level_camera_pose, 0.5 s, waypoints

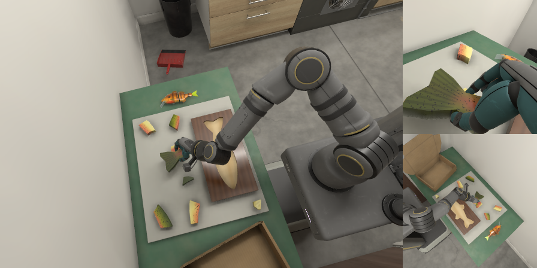R -137 763 243, -44 87 -21, -46 -2 89, 17, tips 13 19 104, 12 60 105, 5 38 53. Base. Camera 838, -6 92 39, 100 7 0
R466691311456587479454498589017t500500500i500500500m500500500 B500500500

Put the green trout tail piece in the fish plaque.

R480690321453588512522499598002t501516496i502484496
